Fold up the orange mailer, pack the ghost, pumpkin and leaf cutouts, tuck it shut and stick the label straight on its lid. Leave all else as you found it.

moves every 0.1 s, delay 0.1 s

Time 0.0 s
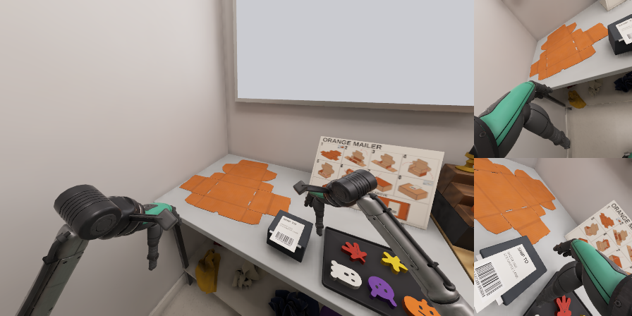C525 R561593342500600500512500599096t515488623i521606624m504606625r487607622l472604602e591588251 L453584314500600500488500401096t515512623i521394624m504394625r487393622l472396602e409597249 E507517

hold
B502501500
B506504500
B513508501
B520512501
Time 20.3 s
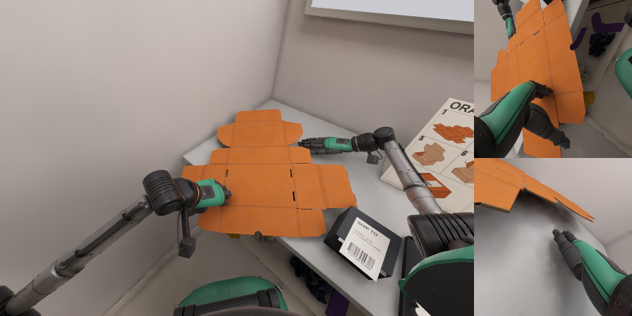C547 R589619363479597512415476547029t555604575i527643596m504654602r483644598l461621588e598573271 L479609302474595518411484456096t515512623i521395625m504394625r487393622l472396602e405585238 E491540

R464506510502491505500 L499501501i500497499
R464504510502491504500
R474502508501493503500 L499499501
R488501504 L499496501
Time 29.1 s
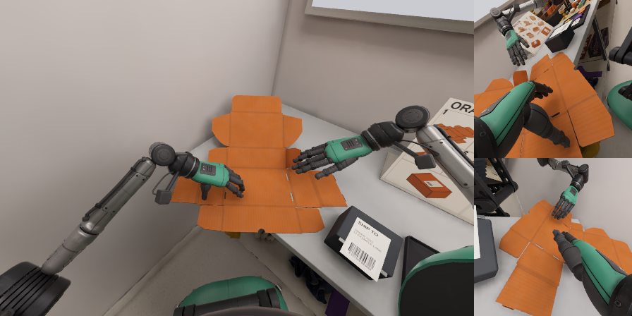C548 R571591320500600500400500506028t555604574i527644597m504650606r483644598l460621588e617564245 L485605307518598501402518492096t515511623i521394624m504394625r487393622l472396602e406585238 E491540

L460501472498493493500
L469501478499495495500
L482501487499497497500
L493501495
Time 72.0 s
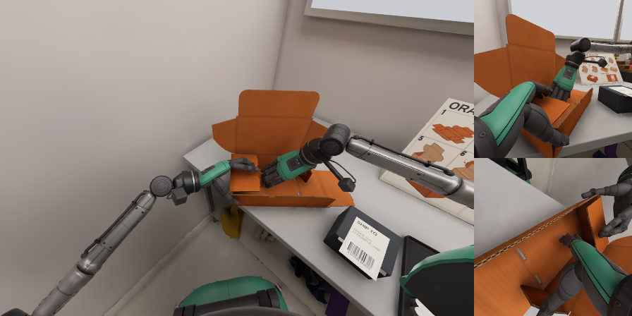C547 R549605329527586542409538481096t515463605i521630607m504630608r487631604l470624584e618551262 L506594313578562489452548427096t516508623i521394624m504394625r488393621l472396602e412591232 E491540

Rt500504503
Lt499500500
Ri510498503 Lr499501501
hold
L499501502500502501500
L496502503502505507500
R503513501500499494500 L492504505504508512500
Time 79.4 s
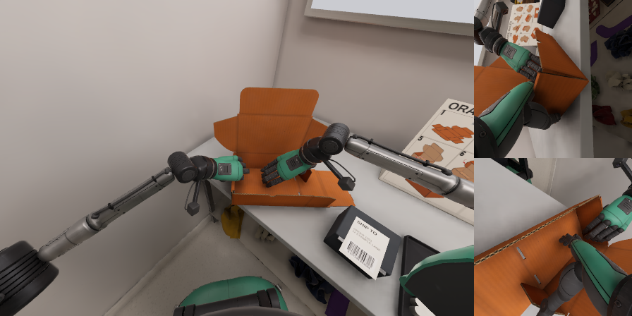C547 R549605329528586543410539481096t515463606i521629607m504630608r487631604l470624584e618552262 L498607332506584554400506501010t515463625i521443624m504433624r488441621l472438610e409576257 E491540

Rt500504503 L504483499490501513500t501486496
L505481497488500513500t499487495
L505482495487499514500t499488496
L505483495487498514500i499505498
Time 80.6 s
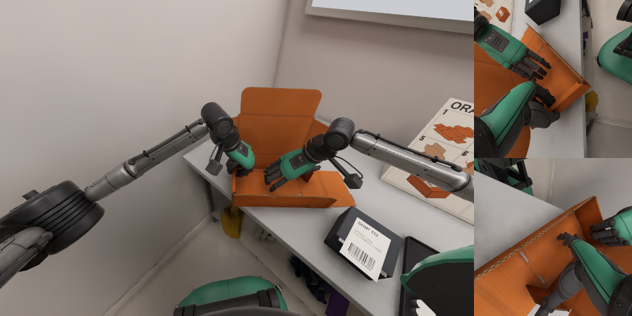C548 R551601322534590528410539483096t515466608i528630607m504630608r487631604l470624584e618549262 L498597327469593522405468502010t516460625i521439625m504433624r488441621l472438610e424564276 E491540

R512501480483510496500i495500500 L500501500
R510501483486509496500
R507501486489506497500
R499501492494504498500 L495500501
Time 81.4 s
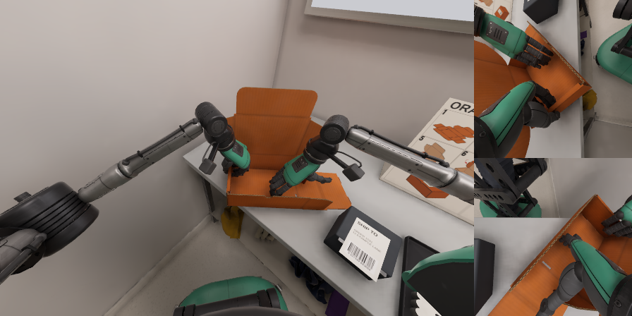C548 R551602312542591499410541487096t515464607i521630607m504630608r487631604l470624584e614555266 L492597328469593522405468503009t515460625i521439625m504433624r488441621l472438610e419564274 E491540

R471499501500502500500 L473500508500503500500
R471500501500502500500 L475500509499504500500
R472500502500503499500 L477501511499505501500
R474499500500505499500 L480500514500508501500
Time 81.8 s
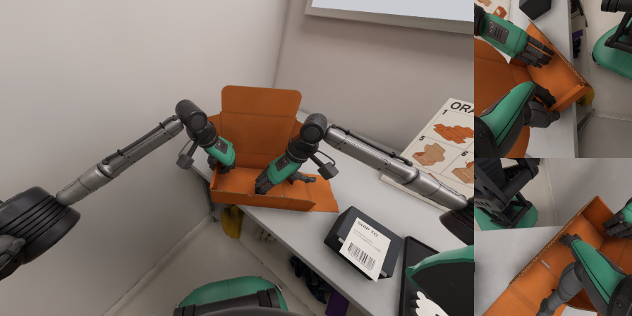C548 R539602313542591498410541490096t515464607i521630607m504630608r487631604l470624584e606561273 L482597332470593523406468508009t515460625i521439625m504433624r488440621l472438610e414563272 E491540

R475499498500507499500 L483500516500511501500
R478499496501508499500 L488500516500513500500
R481499496501508499500 L493500514500513500500
R485499495500507499500 L496500512500511501500t499492497
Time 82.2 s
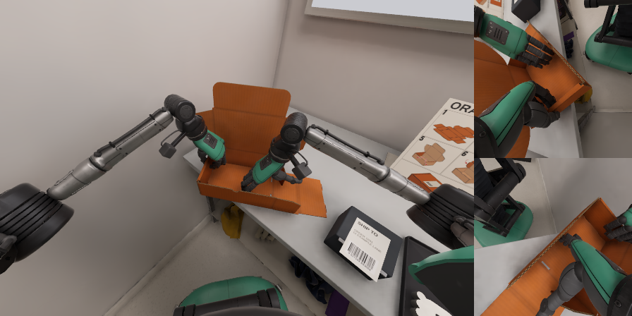C548 R529601312543590494410543499096t515464607i521630607m504630608r487631604l470624584e599565277 L476597338475593527408468522010t515460625i521439625m504433624r488441621l472438610e414560273 E491540

R488499495500505499500 L498500510500509501500
R493499497500503499500 L499501506500506501500
hold
Lt498491497i500509497
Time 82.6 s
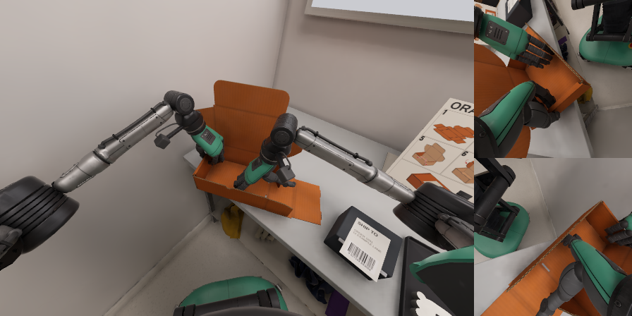C548 R525601310544589491411545505096t515464607i521630607m504630608r487631604l470624584e597566278 L475597342477593530411468533010t515461625i521439625m504433624r488441621l472438610e416559275 E491540

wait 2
Li500507498
L499499499
L499499498
hold
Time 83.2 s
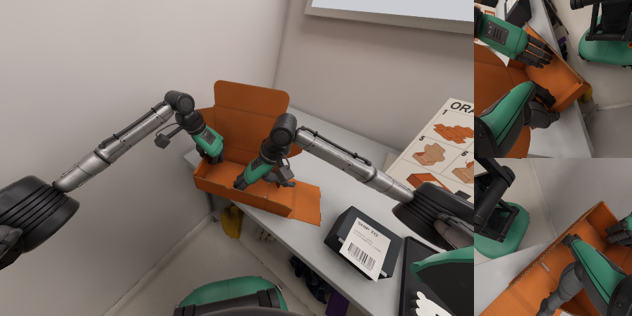C548 R525601310544589491411545505096t515464607i521630607m504630608r487631604l470624584e597566278 L475597342477593530411468532010t515461625i521439625m504433624r488441621l472438610e415559274 E491540

Li500508497
hold
hold
R496499497500503500500 L500499502500504500500
R492499495500506500500 L501499505500509500500
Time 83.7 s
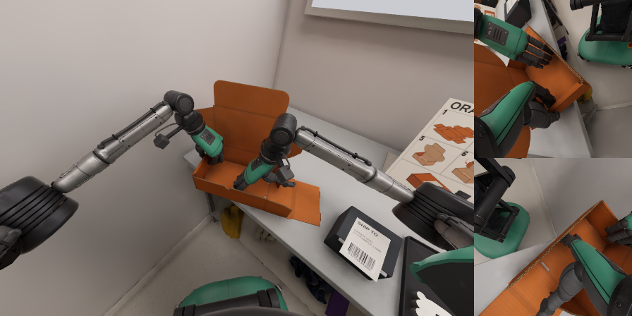C548 R525601310544589490411545506096t515464607i521630607m504630608r487631604l470624584e597566278 L475597342478593531412468534010t515461625i521439625m504433624r488441621l472438610e415559275 E491540

R488499493500508499500 L502499508500512501500
R487499492500509499500 L504500510500514501500
R486498492500509499500 L505500510500515500500
R486498492499509498500 L506500510500515500500
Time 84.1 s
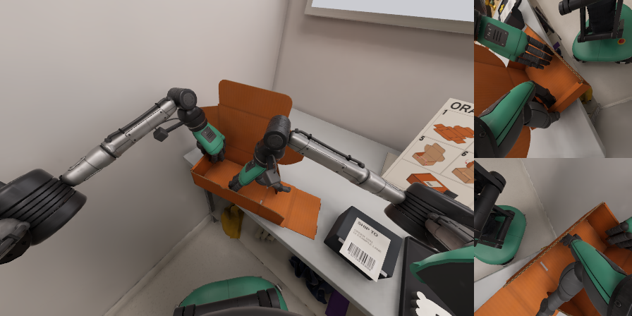C548 R519601307544589485413546517096t515464607i521630607m504630608r487631604l470624584e593568280 L476597346484593534420468550010t515461625i521439625m504433624r488441621l472438610e420557278 E491540

R486498493499509498500 L507500509500515500500
R487498494499509498500 L508499509500515501500
R489499495500509498500 L509499508500515501500
R489499495500508499500 L510499507500513501500
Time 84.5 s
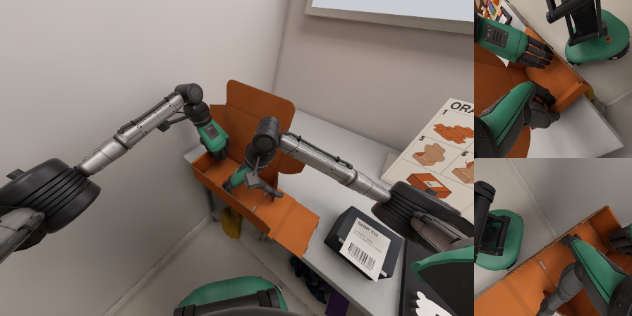C548 R514600304544587478417549528096t515464607i521630607m504630608r487631604l470624584e588570282 L480597349492593537432468566010t515461625i521439625m504433624r488441621l472438610e427554281 E491540

R492499496500507499500 L508500505500511500500
R494499497499505500500 L506500504500508500500
R497499499500503500500
R498499499500501500500 L501499500501502501500
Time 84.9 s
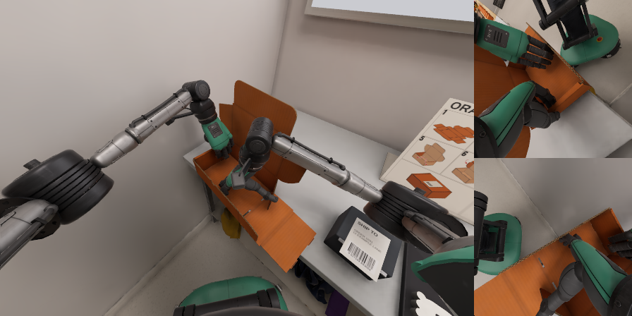C548 R511600303543587474420550534096t515464607i521630607m504630608r487631604l470624584e586571282 L483597351496593537440468573010t515461625i521439625m504433624r488441621l472438610e431552283 E491540

hold
hold
R500500500 Lt499493498i499507498
Lt500498499i500502499
Lt500501500i500499500r500499500l500499500
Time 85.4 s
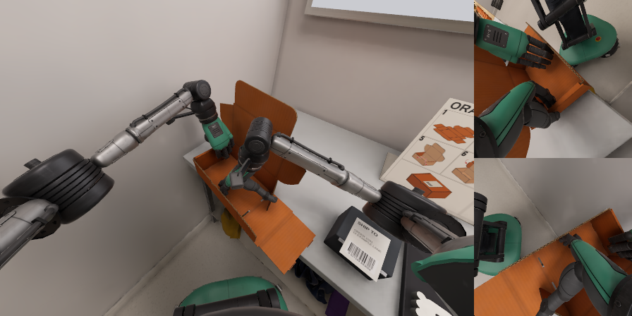C548 R511600303543587474420550534096t515464607i521630607m504630608r487631604l470624584e586571282 L483597351496592538441467574010t515461625i521439625m504433624r488441621l472438610e431552283 E491540

Lt500501500i501499500m500498500r500498500l500498500
L500499500t500502500i500498500m500497500r500497500l500497500
Lt500502500i500498500m500496500r500497500l500497500
Lt500507499i500494500m500494500r500494500l500494500
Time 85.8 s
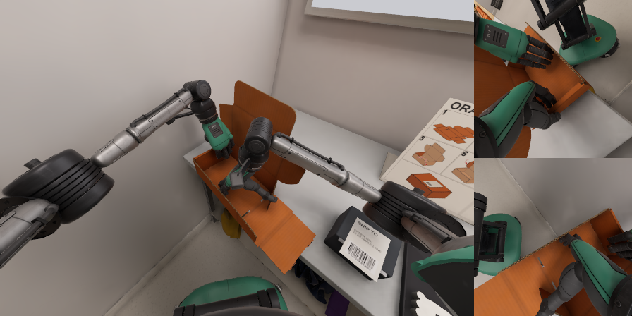C548 R511600303543587474420550534096t515464607i521630607m504630608r487631604l470624584e586571283 L483597351496592538441467574015t516464625i521437625m504430624r488438621l473435610e431552283 E491540

Lt499516500i500488501m500489501r500489500l500490500
Lt499520499i500484500m500484501r500488501l500487500
Lt500521500i500482500m500481501r500486501l500485500
Lt500517500i500485500m500484501r500485501l501488500
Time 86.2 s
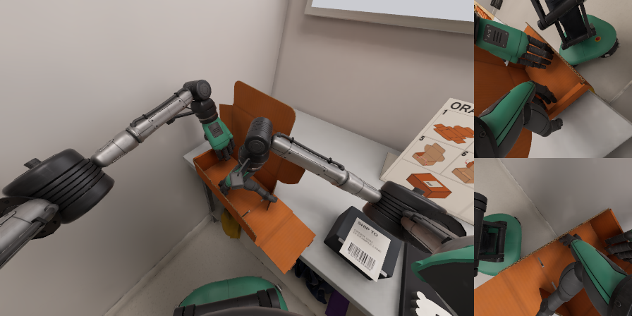C548 R511600303543587474420550534096t515464607i521630607m504630608r487631604l470624584e586571282 L483597351496592538441467574051t515483624i521420625m504413625r488425622l473421610e431552283 E491540

Li500492500m500492500r500487500
Li500498500m500499500
Lm500503500l499497499
R501499500 Lm500504500l499497499
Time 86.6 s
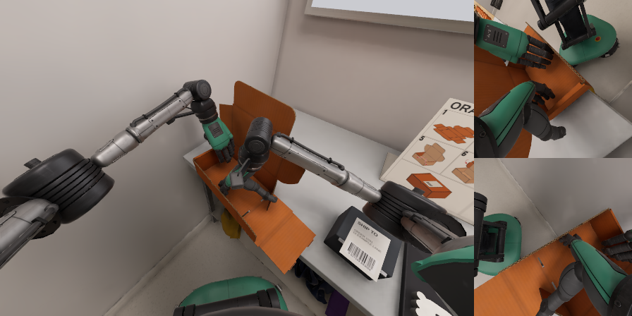C548 R511600303543587474420550534096t515464607i521630607m504630608r487631604l470624584e586571283 L483597351496592538441467574069t515494625i521412625m504406626r488412622l473413610e431552283 E491540

R502494501e505490505 Lm500504500
R503489502e507484509 L500496500500499500500m500504500l500499500
R504486503e506486508 L500479499499498499500m500504500
R504486502 L501464498499496498500e494486503
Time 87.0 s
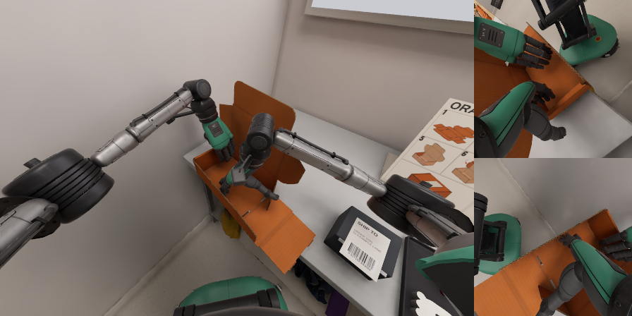C548 R512596303543587474420550534096t515464607i521630607m504630608r487631604l470624584e588567285 L483594351496593537440468573067t515494625i521413625m504411626r488412622l473410609e431551284 E491540

R503485501502502501500 L504468494499491496500m500501500
R502486499503503502500 L506484489498486494500
R501489497503503503500 L507495487497484492500
R500491497503503503500 L507497488497483491500
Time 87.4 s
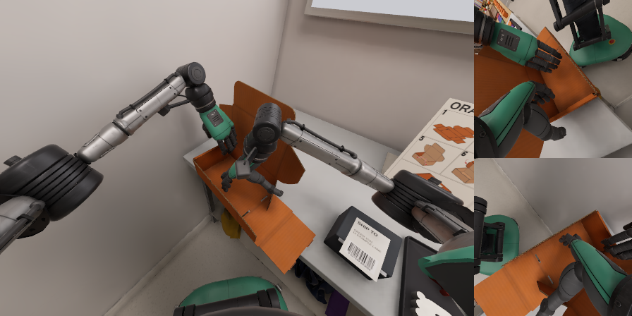C547 R513591303540589476420546538096t515464607i521630607m504630608r487631604l470624584e589565285 L485585347497594535426475562066t515494625i521413625m504413626r488412622l473410609e426551282 E491540

R500492497503504503500 L507497488497483492500
R500493496503504502500 L507497487497483492500
R500494495503503502500 L507497487497483492500
R499494495503503503500 L507498487498483492500
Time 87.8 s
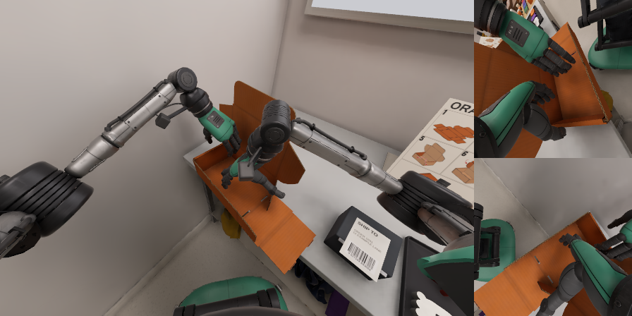C548 R513588302535591478420542544096t515464607i521630607m504630608r487631604l470624584e591565284 L488584342500595530411486543066t515494625i521413625m504413626r488412622l473410609e420557278 E491540

R499493496503503503500 L507498488498483492500
R499493496503503503500 L506498488497484492500
R499494497502502502500 L505498490498487493500
R500496497501502501500 L504498492499491495500
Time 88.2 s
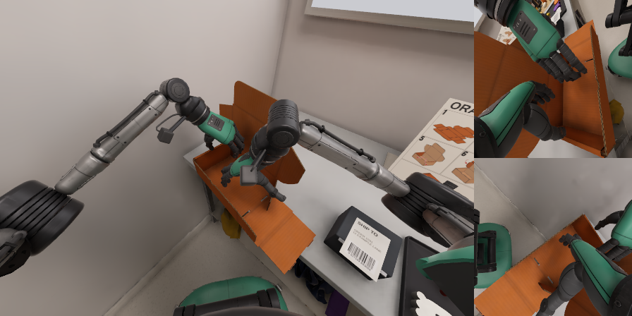C548 R512586300531593481421536549096t515464607i521630607m504630608r487631604l470624584e593565283 L490583337504596527402497522066t515494625i521413625m504413626r488412622l473410609e416563273 E491540

R500498499 L502499496499495497500e494501496
hold
hold
hold
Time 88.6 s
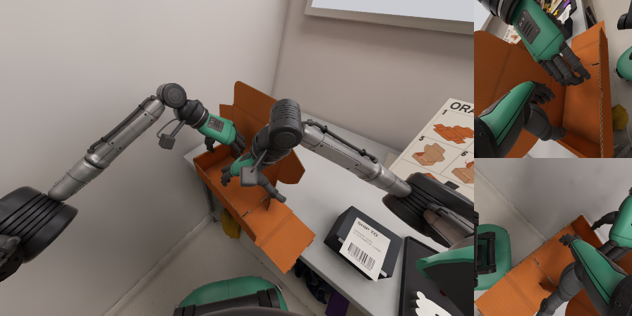C548 R512586300530593480421536550096t515464607i521630607m504630608r487631604l470624584e593565283 L491583336505596527402500518066t515494625i521413625m504413626r488412622l473410609e414563272 E491540

Le506507499
L501499500e516518497
L501499500e526526494
Le531528493
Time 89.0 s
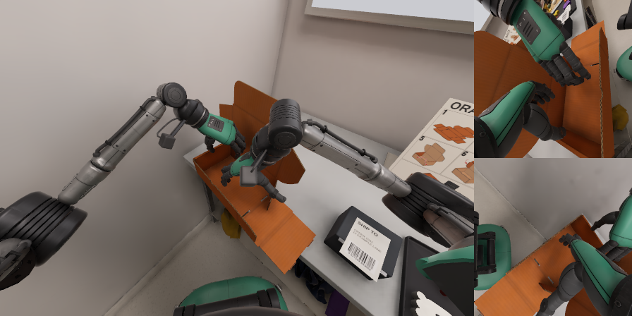C548 R512585300531593480421536550096t515464607i521630607m504630608r487631604l470624584e593565283 L491583336505596527402500518066t515494625i521413625m504413626r488412622l473410609e420569271 E491540

L500499500e534525493
L500499500e536522493
L500498501501500501500e538518493
Le539515493
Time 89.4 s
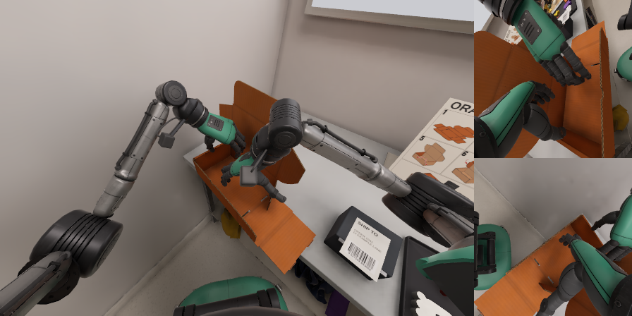C548 R512585300531593480421536550096t515464607i521630607m504630608r487631604l470624584e593565283 L491583337505596527402500518066t515494625i521413625m504413626r488412622l473410609e434578268 E491540

Le528510495
hold
L500499500500499500500
hold
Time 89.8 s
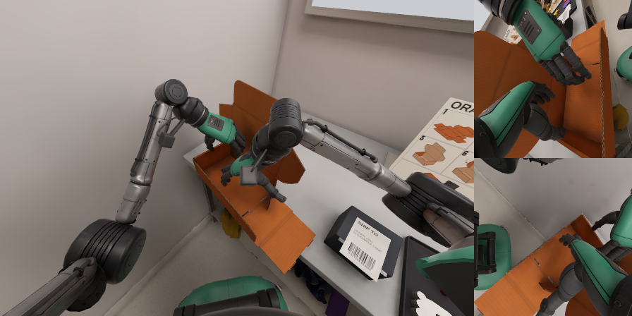C548 R512585300530593480421536550096t515464607i521630607m504630608r487631604l470624584e593564283 L491583336505596527402500518066t515494625i521413625m504413626r488412622l473410609e442581266 E491540

hold
hold
L499500500
B500501498
R499500501500499500500 L498500500 B499501497
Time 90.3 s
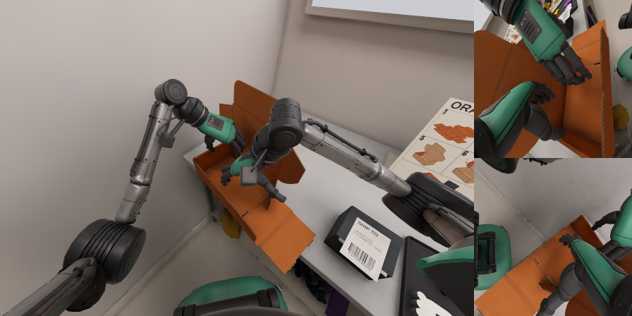C548 R512585300530593480421536550096t515464607i521630607m504630608r487631604l470624584e593564283 L491583337505596527402500517066t515494625i521413625m504413626r488412622l473410609e441581266 E491540

R498500502 L498499500500499500500 B499502496
R498499502501499500500 L497499501 B498502495
R499499502501499500500 L497499501500499500500 B498503493
R498500502500498500500 L496500502500498500500 B498503492
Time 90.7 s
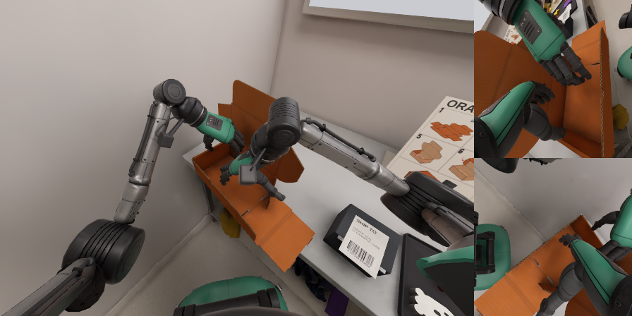C548 R512585301531593482420536549096t515464607i521630607m504630608r487631604l470624584e592564284 L490583337504596527401500516066t515494625i521413625m504413626r488412622l473410609e441581266 E491540

R498500503 L496500502 B498504491
R497500504500498500500 L494500502500498500500 B498504490
R497500504500497500500 L494499502500498500500 B497505489
R496500504500497500500 L494499502500497500500 B497505488
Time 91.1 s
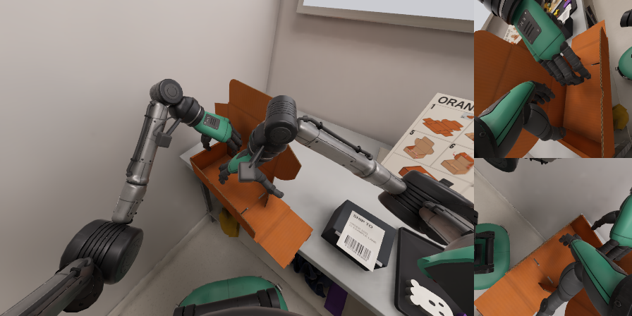C548 R511585303531593482419536546096t515464607i521630607m504630608r487631604l470624584e591564284 L488583338504596527401500513066t515494625i521413625m504413626r488412622l473410609e440581266 E491540

R496500504500497500500 L493499503500497500500 B496506487
R496499504500497500500 L492500502500497500500 B497506486
R496499505500497500500 L492500503500497500500 B496506485
R495500506500497500500 L491500503500497500500 B496507484
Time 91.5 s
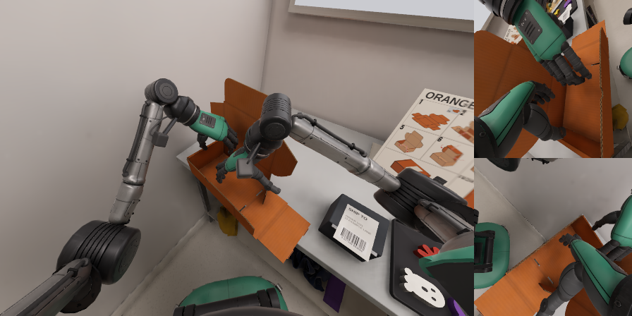C548 R509585305532593483417536542096t515464607i521630607m504630608r487631604l470624584e589564286 L485583339503596527400500509066t515494625i521413625m504413626r488412622l473410609e439581266 E491540

R495500506500497500500 L491500503500496500500 B495507483
R494500506500496500500 L490499502500496500500 B496508481
R494499506500496500500 L490499503500496500500 B495508481
R494500507500496500500 L490500503500496500500 B495509480
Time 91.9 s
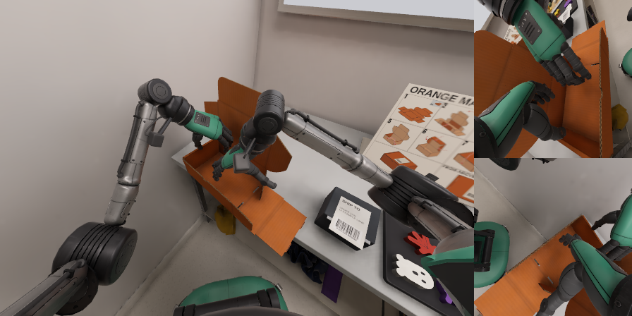C548 R507585308533593485415536538096t515464607i521630607m504630608r487631604l470624584e586564288 L480583340501596527400500503066t515494625i521413625m504413626r488412622l473410609e437581265 E491540

R493500506501496500500 L489500503500496500500 B495509479
R493500506501496500500 L488500503500496500500 B495509478
R492499507500495500500 L488500503500495500500 B494509478
R492499507500495500500 L488500503500495500500 B494510478
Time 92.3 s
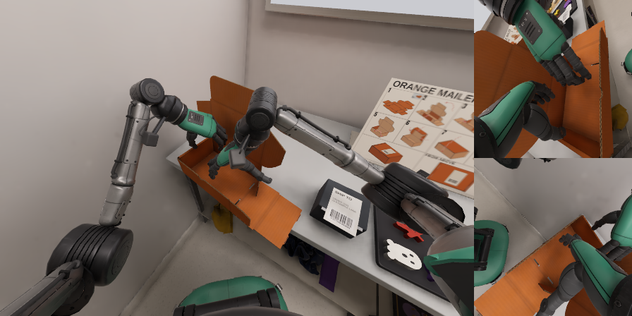C548 R504585310534593487413536533096t515464607i521630607m504630608r487631604l470624584e583564289 L476583342500596527400500497066t515494625i521413625m504413626r488412622l473410609e435581264 E491540

R492500506500495501500 L488499502501495501500 B494510477
R492500507500495501500 L486500502500495501500 B494510476
R492500507500495500500 L486500502500495500500 B494510475
R492500507500495500500 L487500502500495500500 B494511475
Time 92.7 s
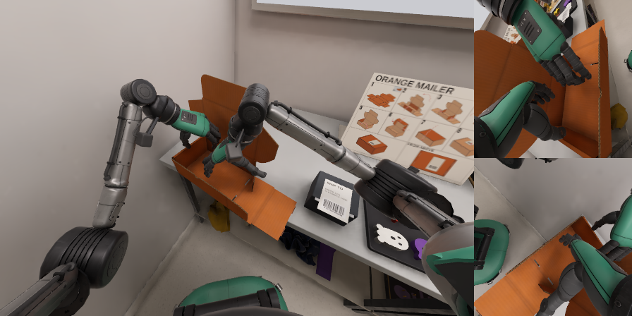C548 R501585313534593490410536526096t515464607i521630607m504630608r487631604l470624584e580563291 L470583343497596527401500490066t515494625i521413625m504413626r488412622l473410609e433582263 E491540

R490500507500495500500 L486500502500495500500e498502497 B494511475
R490499507501495500500 L486500502500495500500 B494511475
R490499507501495500500 L486499501500495500500 B494511474
R491500507500495500500 L486500501500495500500 B494511474
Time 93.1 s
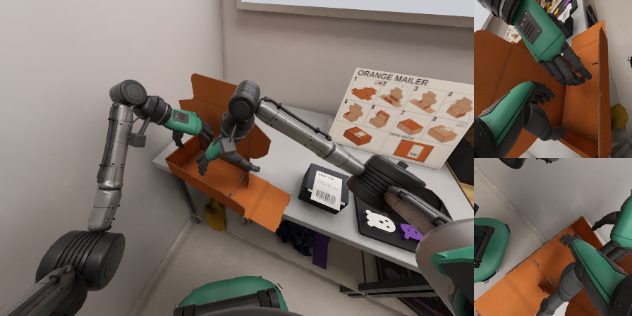C548 R497585317535593493409536520096t515464607i521630607m504630608r487631604l470624584e575563294 L464583343495596527402500483066t515494625i521413625m504413626r488412622l473410609e431582262 E491540

R490500506500495500500 L485500501500495500500 B493511474
R490500506500494500500 L485500500500494500500 B493511474
R490500506500494500500 L486499499500494500500 B493511473
R490499506500495500500 L486499499500495500500 B494511473
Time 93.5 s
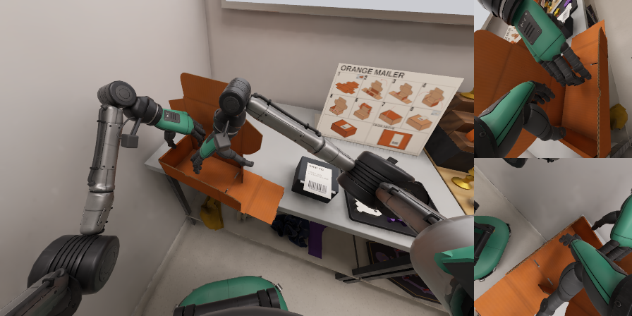C548 R493585320536593495408536512096t515464607i521630607m504630608r487631604l470624584e571562296 L458583344493596526403500475066t515494625i521413625m504413626r488412622l473410609e429583261 E491540

R489500506500495500500 L485500501500495500500 B494511474
R489500505500495500500 L485500500500495500500 B494512474
R489500505500495500500 L485500499500494500500 B493512474
R490499504501495501500 L486499498500494501500 B493511474
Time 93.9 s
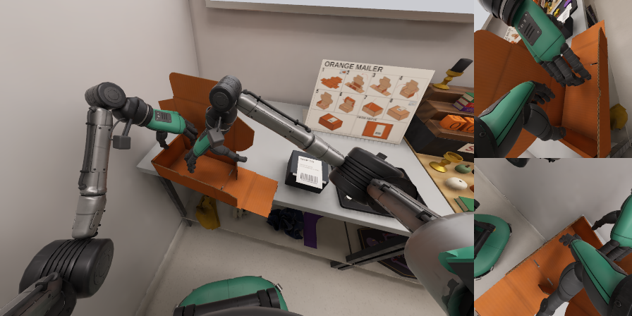C548 R488585322536593497407536506096t515464607i521630607m504630608r487631604l470624584e566561297 L452583343492596526405500468066t515494625i521413625m504413626r488412622l473410609e427584259 E491540

R490499504501494501500 L486500498500495501500 B493510475
R490500505500494500500 L487500499500495500500 B494510475
R489500505500495500500 L487500499500495500500 B494511475
R489500504500495500500 L486499498500495500500 B494511475
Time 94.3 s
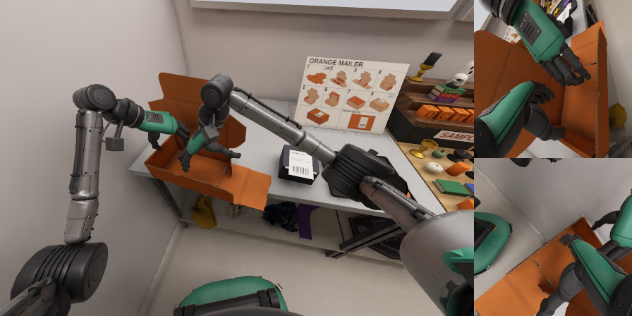C548 R484585324536593500407536498096t515464607i521630607m504630608r487631604l470624584e561559298 L446583343489596525408500460066t515494625i521413625m504413626r488412622l473410609e424584257 E491540

R490500503500495500500 L486500497500495500500 B494510476
R490499503500495500500 L488500497500495500500 B494510477
R491499503500496500500 L489500498500496500500 B494510478
R491500503500496500500 L488499498500496500500 B495510478
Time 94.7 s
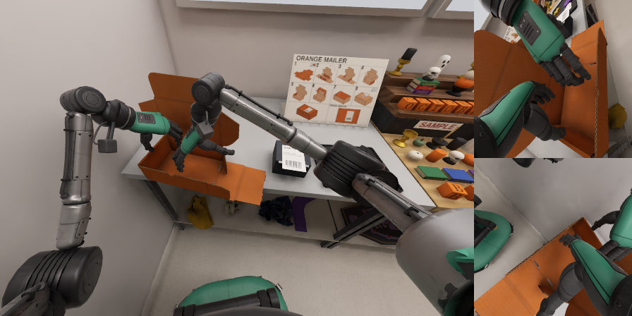C548 R480585326536593503407536492096t515464607i521630607m504630608r487631604l470624584e557558299 L441583342488596524411500454066t515494625i521413625m504413626r488412622l473410609e422585255 E491540

R490500502500496500500 L487500497500496500500e500502496 B495509479
R491500503501495500500 L489500497500495500500 B495508479
R492500503501496500500 L490500497500496500500 B495508480
R492499502500496501500 L491499497500496501500 B495508481
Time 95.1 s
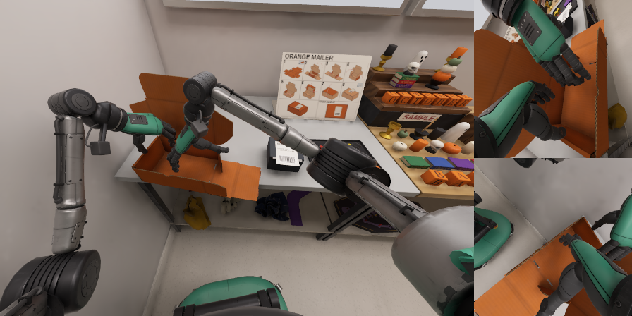C548 R476585327536593505408536486096t515464607i521630607m504630608r487631604l470624584e553557300 L436583341486596524414500449066t515494625i521413625m504413626r488412622l473410609e422586253 E491540

R492499501500496501500 L491499497500496500500 B495508482
R492500501500497500500 L490500497500496500500 B496507483
R493500501500497500500 L491500497500497500500 B496507484
R494500502500497500500 L493500498500497500500 B496507485
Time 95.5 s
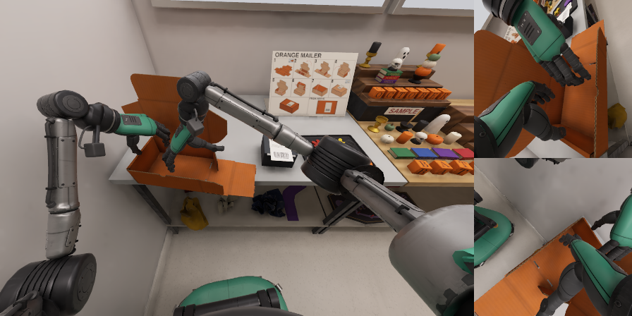C548 R473585328535593507408536482096t515464607i521630607m504630608r487631604l470624584e550556300 L432583339485596523417500445066t515494625i521413625m504413626r488412622l473410609e421586252 E491540

R494500501500497500500 L494500497500497500500 B496506485
R493499500500497500500 L493499497500497500500 B497505486
R494500501500497500500 L493499497500498500500 B497505488
R496500501 L495499498500498500500 B497505489
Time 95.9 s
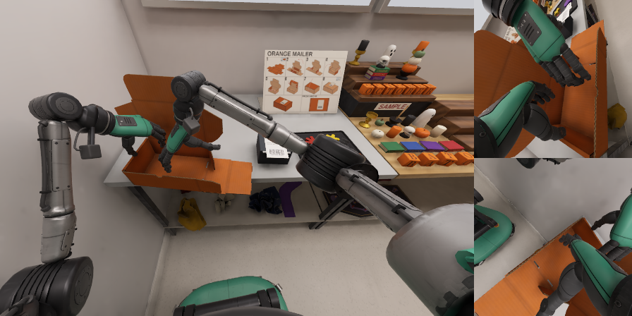C548 R470585328535593508409536478096t515464607i521630607m504630608r487631604l470624584e547555300 L429583338484596522419500441066t515494625i521413625m504413626r488412622l473410609e420587251 E491540

R496500500500498500500 L495500498500498500500 B498504490
R496499500 L496500498 B498504491
R497499501500498500500 L497500498500499500500 B498503493
R498500501 L497500499500499500500 B498503494
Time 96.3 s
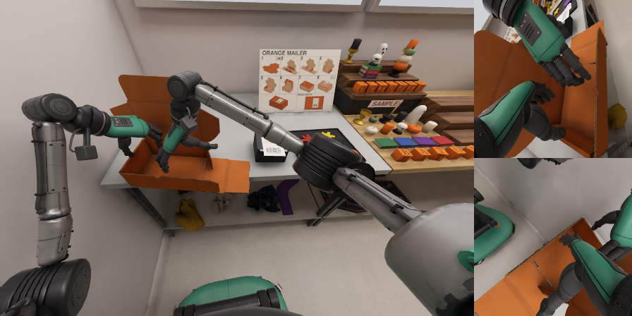C548 R469585329535593509410536475096t515464607i521630607m504630608r487631604l470624584e545554300 L428583337484596522420500440066t515494625i521413625m504413626r488412622l473410609e419587250 E491540

R498499499 L497499499500498500500 B499502495
R498500500 L498500499 B499502496
R498500500500499500500 B499501497
hold
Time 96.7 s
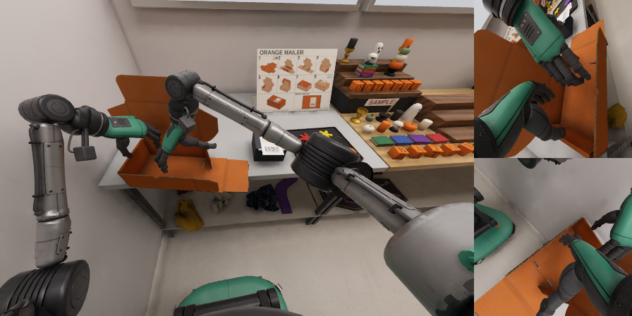C548 R468586329535593509410536474096t515464607i521630607m504630608r487631604l470624584e544554300 L427583337483596522421500438066t515494625i521413625m504413626r488412622l473410609e419587249 E491540

hold
L500499500
hold
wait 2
R521503501500506505500 L504516504500501500500
